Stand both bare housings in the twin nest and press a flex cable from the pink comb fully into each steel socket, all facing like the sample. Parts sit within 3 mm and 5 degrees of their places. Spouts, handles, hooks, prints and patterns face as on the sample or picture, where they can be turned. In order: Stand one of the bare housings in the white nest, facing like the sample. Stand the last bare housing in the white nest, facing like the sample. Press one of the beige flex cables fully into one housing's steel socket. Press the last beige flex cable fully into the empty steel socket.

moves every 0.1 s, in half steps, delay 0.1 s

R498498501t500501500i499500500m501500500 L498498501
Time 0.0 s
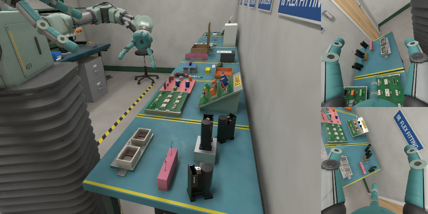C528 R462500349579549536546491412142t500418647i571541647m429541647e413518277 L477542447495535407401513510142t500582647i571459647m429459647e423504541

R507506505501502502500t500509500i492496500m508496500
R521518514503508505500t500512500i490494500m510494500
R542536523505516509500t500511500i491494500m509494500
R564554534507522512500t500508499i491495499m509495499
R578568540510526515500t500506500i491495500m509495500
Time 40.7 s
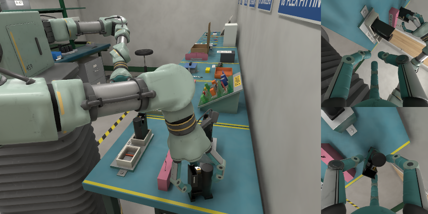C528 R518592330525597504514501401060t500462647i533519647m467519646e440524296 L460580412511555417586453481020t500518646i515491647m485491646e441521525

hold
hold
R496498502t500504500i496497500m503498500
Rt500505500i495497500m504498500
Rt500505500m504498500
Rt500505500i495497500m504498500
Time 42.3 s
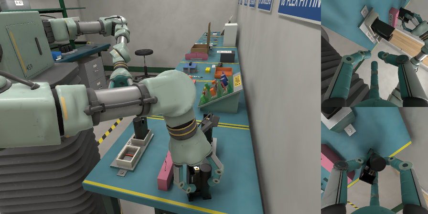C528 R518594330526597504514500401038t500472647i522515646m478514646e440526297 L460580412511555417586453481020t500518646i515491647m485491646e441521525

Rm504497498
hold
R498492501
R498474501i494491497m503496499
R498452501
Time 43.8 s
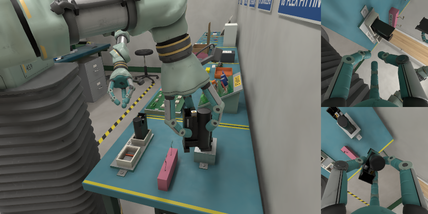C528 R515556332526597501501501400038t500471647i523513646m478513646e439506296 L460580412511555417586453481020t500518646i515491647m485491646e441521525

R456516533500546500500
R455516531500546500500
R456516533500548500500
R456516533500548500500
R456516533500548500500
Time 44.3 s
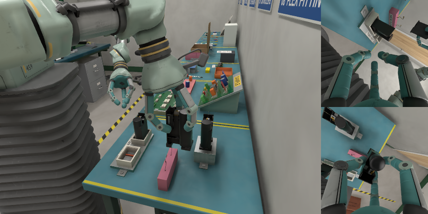C528 R506559339525596491466500406038t500471647i523513646m478513646e439507296 L460580412511555417586453481020t500518646i515491647m485491646e441521525

R456516533500546500500
R456516533500546500500
R456516533500546500500
R458516532500546500500
R458516532500546500500t500509497i494492497m500496499
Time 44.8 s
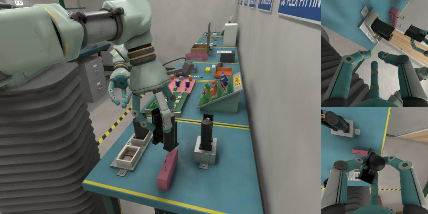C528 R497564345521596483435500424038t500471647i523513646m478513646e442508299 L460580412511555417586453481020t500518646i515491647m485491646e441521525

R458516532500548500500
R456516533500548500500
R455516531500548500500
R457516530500546500500
R457516530500546500500
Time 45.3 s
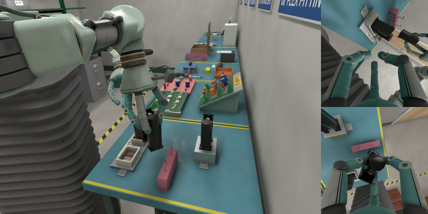C528 R487568352513596477412501452038t500471647i523513646m477513646e446511303 L460580412511555417586453481020t500518646i515491647m485491646e441521525

R457518530500546500500
R458516532500546500500
R458516532500546500500
R458516532500546500500e517514523
R457516530500546500500e514512522
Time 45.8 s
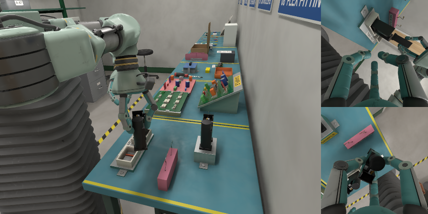C528 R478572359505596474401501485038t500471647i523513646m477513646e450515308 L460580412511555417586453481020t500518646i515491647m485491646e441521525

R457516530500546500500e514516522
R460516526500544500500e511524517
R467512522500536500500e509522513
R477506517500526500500e508516514
R485504510500514500500e505508509
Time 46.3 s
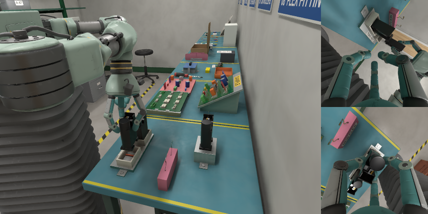C528 R470576365496596474402501518038t500471647i523513646m477513646e453519313 L460580412511555417586453481020t500518646i515491647m485491646e441521525

Re503500505
R496500500
hold
hold
hold
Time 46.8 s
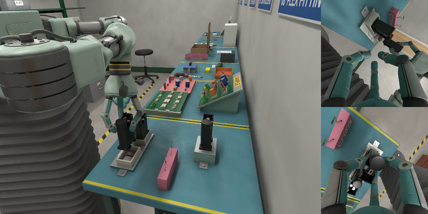C528 R468577366494596474403501524038t500471647i523513646m477513646e454520313 L460580412511555417586453481020t500518646i515491647m485491646e441521525

hold
R497498499
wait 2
R496512497501500497500
R496528497500502496500
R496546497497502495500
R496552497
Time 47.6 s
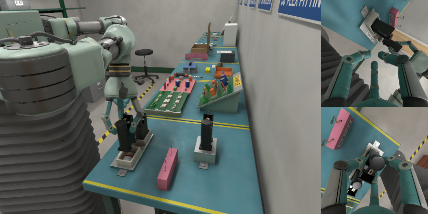C528 R468579366495596474403502524038t500471647i523513646m477513646e453521313 L460580412511555417586453481020t500518646i515491647m485491646e441521525

R496550500
R497544499
R497532499
R497524499
R498512501
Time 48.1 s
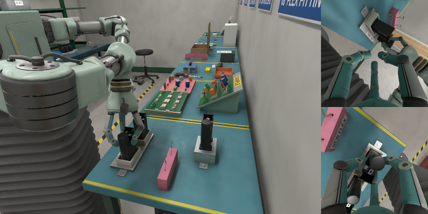C528 R468590365496596473403503525038t500471647i523513646m477512646e453528313 L460580412511555417586453481020t500518646i515491647m485491646e441521525

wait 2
R497500499
hold
Rt500507498i496494498m500498500
Rt500502499i499498499m500499500
Rt500499500i501500500m499500500
Rt500498500i502501500m498501500
Rt500497500i503501500m497502500
Rt500496500i504502500m495502500
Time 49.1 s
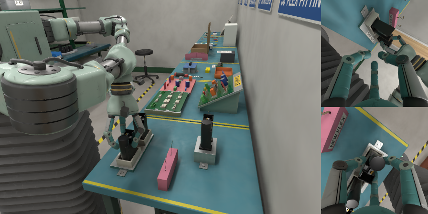C528 R468591365497596473403504525041t500469647i524514646m477513645e453529313 L460580412511555417586453481020t500518646i515491647m485491646e441521525

Rt500493500i508504500m492505501
Rt500495500
hold
hold
Rm499501500
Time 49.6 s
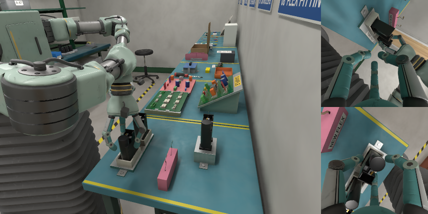C528 R468592365497596473403504525059t500462647i532519646m468518646e453529313 L460580412511555417586453481020t500518646i515491647m485491646e441521525

Rm499501500
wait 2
R498480505
R498462510
R500442516
R501432518
R501424520
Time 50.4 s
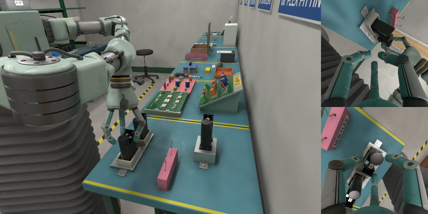C528 R468585367497596473403504525059t500462647i533519646m467519646e454526314 L460580412511555417586453481020t500518646i515491647m485491646e441521525

R500420516e511436517 Le503498496
R499416512e507430512
R498416508
R497426504
R498442501
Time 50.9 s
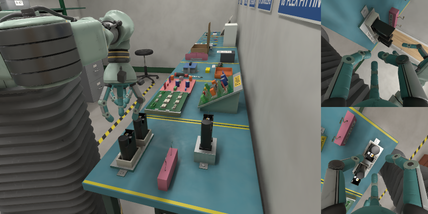C528 R468568370497596473403504525059t500462647i533519646m467519646e456512317 L460580412511555417586453481020t500518646i515491647m485491646e441521525

R497464499
hold
hold
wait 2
Rt500494502i506503502m494503502
Rt500483503i518511504m482510504
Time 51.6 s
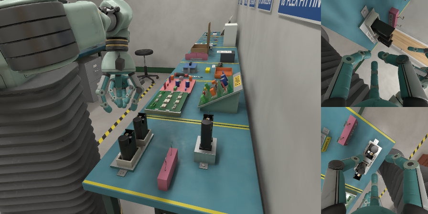C528 R468562370497596473403504525059t500462647i533519646m467519646e455507317 L460580412511555417586453481020t500518646i515491647m485491646e441521525

Rt500466501i527516502m473515502
Rt500465498i529517499m471516499
Rt500477497i522513496m477513496
Rt500488498m487508497
Rt500494498i506503498
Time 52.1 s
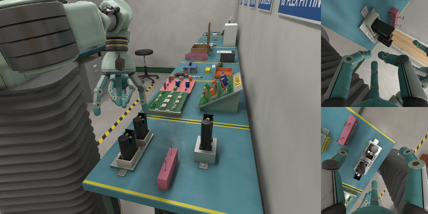C528 R468562370497596473403504525136t500423648i565538648m435537648e455507317 L460580412511555417586453481020t500518646i515491647m485491646e441521525

Rt500496499
hold
R500498500t500506500i496498500m504498500
R504502495502498499500t500514500i489494500m510494500
R510506488504494498500m510494500
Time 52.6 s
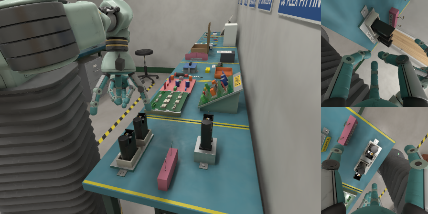C528 R468562370497596473403504525142t500418647i570540647m430540647e455507317 L460580412511555417586453481020t500518646i515491647m485491646e441521525

R518510479504490500500t500509500i490494500m509495500
R524512473507488501500t500506500i490494500m509495500
R532516467510484502500t500505500i490494500m509495500
R537520462512482501500t500505500i490494500m509495500
R541524458512480501500t500506500i490494500m509495500
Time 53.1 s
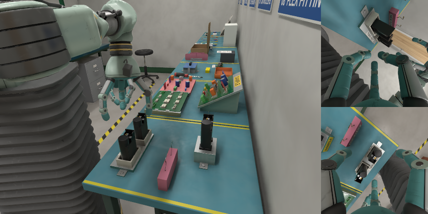C528 R473565366498597477402502518110t500435647i553531647m446531647e453509313 L460580412511555417586453481020t500518646i515491647m485491646e441521525

R544524456512480501500t500508500i490494500m509495500
R544524456512478501500t500508500i490494499m509494500
R544524456512478501500t500509500i490494494m510494498
R544524456512478501500t500508500i490494490m510494494
R545524458512480501500t500508500i489494488m510494490
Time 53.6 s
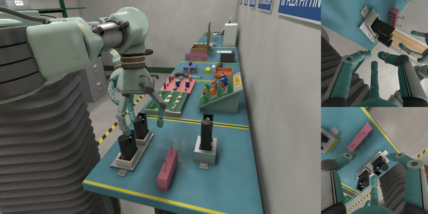C528 R483571357500599486400500502080t500446647i538522645m459523647e447513304 L460580412511555417586453481020t500518646i515491647m485491646e441521525

R545526458512480501500t500511496i490494492m511494488
R545526458513480500500t500512492i490495495m510495491
R543530457513478500500t500512489i491495498m509495495
R540534460512480501500t500512489i489494499m508495498
R531540470509484500500t500510494i495497500m510494500
